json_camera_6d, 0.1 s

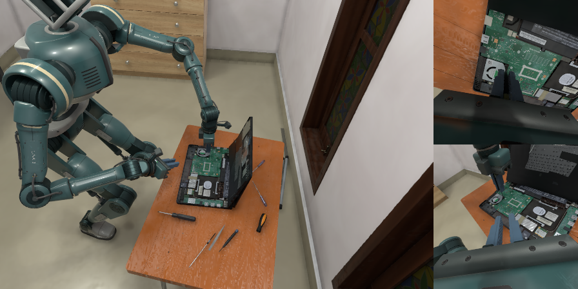R -175 75 1230, 62 -7 78, 68 54 -48, 14. L -39 19 1389, -5 70 71, 1 72 -70, 9. Base. Camera 1069, 5 -70 -71
{"right": {"position": [-0.175, 0.075, 1.230], "rotation": [0.392, -0.835, -0.386, 0.684, 0.545, -0.485], "gripper": 0.014}, "left": {"position": [-0.039, 0.019, 1.389], "rotation": [0.999, 0.026, 0.041, 0.010, 0.715, -0.699], "gripper": 0.009}, "base": [0.000, 0.000, 0.000]}

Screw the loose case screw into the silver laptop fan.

{"right": {"position": [-0.175, 0.075, 1.230], "rotation": [0.392, -0.835, -0.386, 0.684, 0.545, -0.484], "gripper": 0.014}, "left": {"position": [-0.039, 0.020, 1.392], "rotation": [0.857, 0.394, -0.333, -0.514, 0.595, -0.618], "gripper": 0.000}, "base": [0.000, 0.000, 0.000]}
